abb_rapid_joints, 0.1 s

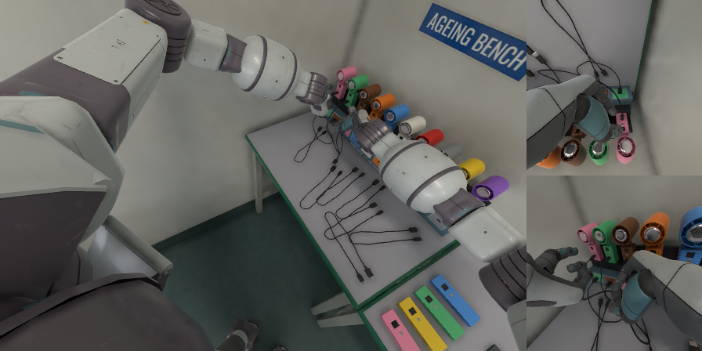R joints 66 16 -77 72 20 -36 106, 843 160 109, 18 68 -71, 97 -25 0, 0, tips 24 49 133, 28 65 136, 9 56 78. L joints 94 39 -115 80 33 -29 -89, 921 250 173, 100 -1 -10, 10 19 98, 11, tips 21 -35 153, 23 -80 155, 9 -54 93. Torso joints 554. Base. Camera 107 39 743, 48 31 -82, 54 -84 0
T_ROB_R: MoveAbsJ [65.8,16.2,-76.8,72.1,19.9,-35.7,106.4], vmax, fine, tool0;
T_ROB_R: g_MoveTo 0.0;
T_ROB_R: Set_thumb [24.2,48.9,133.4];
T_ROB_R: Set_index [28.0,65.3,135.6];
T_ROB_R: Set_middle [8.7,56.2,78.4];
T_ROB_L: MoveAbsJ [94.0,38.9,-115.3,80.4,33.3,-29.3,-88.7], vmax, fine, tool0;
T_ROB_L: g_MoveTo 11.5;
T_ROB_L: Set_thumb [21.4,-35.3,153.3];
T_ROB_L: Set_index [23.2,-80.1,154.6];
T_ROB_L: Set_middle [8.9,-54.2,92.6];
Set_torso [554.3];
Set_base [0.0,0.0,0.0];

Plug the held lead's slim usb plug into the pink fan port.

T_ROB_R: MoveAbsJ [65.9,16.2,-76.9,71.9,19.9,-35.6,106.4], vmax, fine, tool0;
T_ROB_R: g_MoveTo 0.2;
T_ROB_R: Set_thumb [25.2,58.4,128.6];
T_ROB_R: Set_index [29.7,56.2,130.3];
T_ROB_R: Set_middle [8.7,56.2,78.3];
T_ROB_L: MoveAbsJ [93.4,42.8,-110.4,85.9,37.0,-34.7,-79.7], vmax, fine, tool0;
T_ROB_L: Set_thumb [21.1,-34.9,153.1];
T_ROB_L: Set_index [23.2,-79.9,154.6];
T_ROB_L: Set_middle [8.9,-54.2,92.7];
